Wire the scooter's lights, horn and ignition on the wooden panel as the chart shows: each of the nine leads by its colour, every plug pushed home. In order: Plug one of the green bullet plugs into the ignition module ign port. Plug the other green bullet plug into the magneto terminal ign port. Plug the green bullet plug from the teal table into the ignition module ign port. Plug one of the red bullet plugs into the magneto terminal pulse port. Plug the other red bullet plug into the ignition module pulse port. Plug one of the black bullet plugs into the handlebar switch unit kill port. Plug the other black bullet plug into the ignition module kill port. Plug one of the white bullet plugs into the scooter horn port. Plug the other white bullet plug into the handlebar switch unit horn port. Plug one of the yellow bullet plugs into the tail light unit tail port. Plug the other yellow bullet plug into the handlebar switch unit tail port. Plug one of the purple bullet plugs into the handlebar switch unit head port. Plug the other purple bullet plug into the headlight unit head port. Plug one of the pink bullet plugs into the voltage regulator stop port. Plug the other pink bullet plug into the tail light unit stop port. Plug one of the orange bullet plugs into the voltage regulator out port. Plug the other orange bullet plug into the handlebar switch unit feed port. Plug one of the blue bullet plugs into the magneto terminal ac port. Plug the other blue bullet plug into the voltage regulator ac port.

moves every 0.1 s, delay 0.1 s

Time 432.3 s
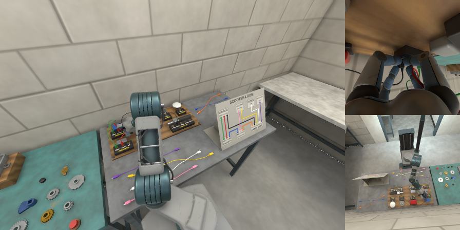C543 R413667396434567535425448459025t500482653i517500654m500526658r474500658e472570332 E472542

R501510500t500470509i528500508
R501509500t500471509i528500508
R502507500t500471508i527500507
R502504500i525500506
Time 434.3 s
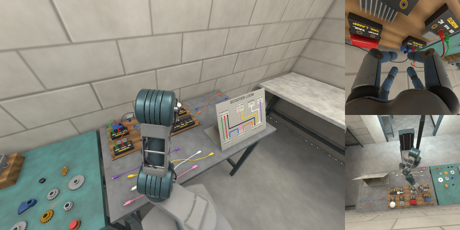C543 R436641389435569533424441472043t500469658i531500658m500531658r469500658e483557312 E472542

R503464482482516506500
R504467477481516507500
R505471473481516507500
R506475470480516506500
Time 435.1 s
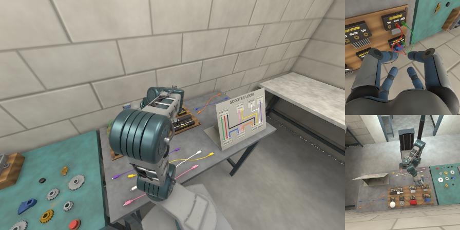C543 R441619365437574524439434543044t500469658i531500658m500532658r468500658e478555287 E472542

R508495461478514505500
R508498461478513504500
R507502463479512503500
R506505465480511503500
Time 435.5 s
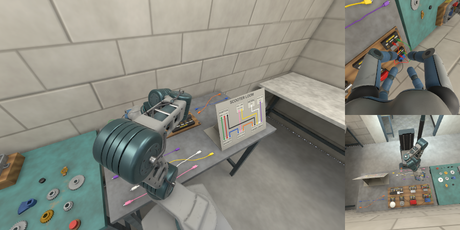C543 R444618348437576515454447572044t500469658i531500658m500532658r468500658e472557282 E472542

R507508465479511503500e505492491
R508511462477511503500e516493487
R509516460476512502500e516498488
R509520464476512501500e508500492
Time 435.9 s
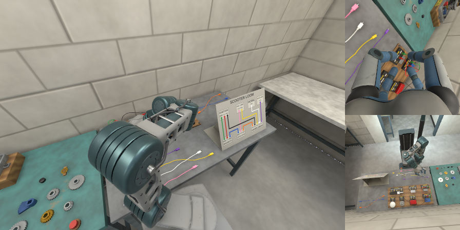C543 R447622333434575503470471591044t500469658i531500658m500532658r468500658e476555278 E472542

R506524467476511500500
R506527468476510500500
R507530471476510500500
R506533474475509499500
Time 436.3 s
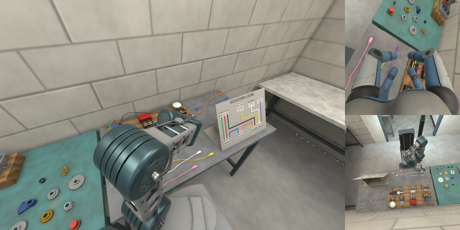C543 R450634319433573488486504599044t500469658i531500658m500532658r468500658e478555278 E472542

R504536477475508498500
R504540481476508498500
R504543485476507497500
R503545489476506496500
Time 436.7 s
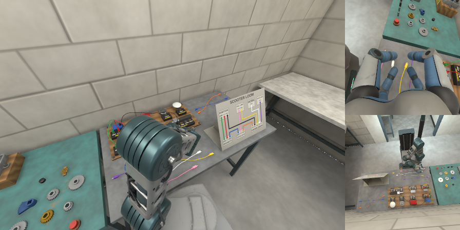C543 R451650310431565470497540592044t500469658i531500658m500532658r468500658e486558289 E472542

R501542494482504496500
R501536497490503497500e515519527
R501524498497501498500
hold
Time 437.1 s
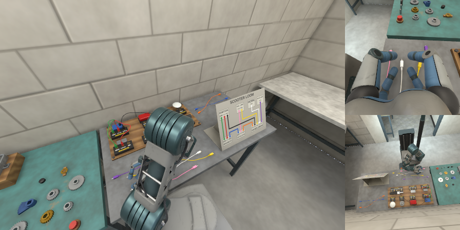C543 R451665308431561461502556583044t500469658i531500658m500532658r468500658e493566302 E472542

R500502501
hold
Rt500502500i499500500m500499500r502500500
R498503499t500505500i495500500m500495500r506500500
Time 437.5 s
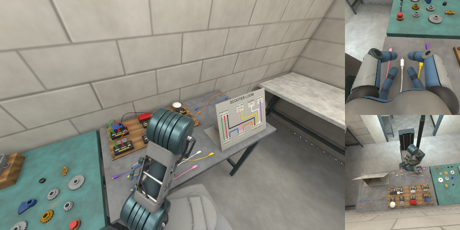C543 R452666308431562461503555583043t500469658i531500658m500531658r469500658e493565301 E472542

R495509497
R493513496500501500500t500501500i498500500m500498500r502500500
R492514496t500505498i495500498m500495498r506500498
R494512498t500501500i498500500m500498500r501500500
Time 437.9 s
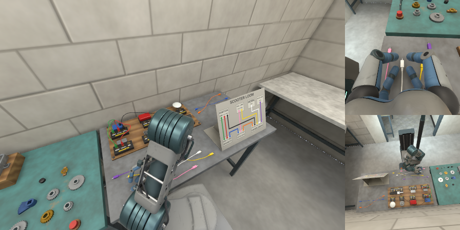C543 R449670306431561462503556583035t500474658i527500657m500527657r474500658e493568304 E472542

R498510499t500501500
R500507500
R500505500
hold
